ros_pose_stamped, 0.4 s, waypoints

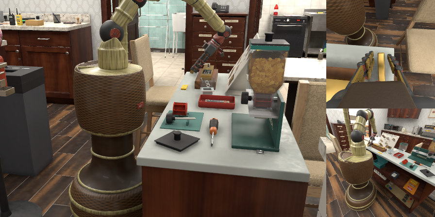R 307 486 799, -56 -23 -80, -41 91 2, 46. Base. Camera 1109 -1416 1241, -45 83 -33, 88 48 0
pose: {position: {x: 0.3070, y: 0.4864, z: 0.7993}, orientation: {x: 0.200, y: -0.927, z: 0.058, w: 0.312}}
gripper: {position: 0.0455}
base: {forward: 0.0000, left: 0.0000, turn_left: 0.000}

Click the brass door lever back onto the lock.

pose: {position: {x: 0.3066, y: 0.4865, z: 0.7996}, orientation: {x: 0.200, y: -0.927, z: 0.058, w: 0.313}}
gripper: {position: 0.0004}
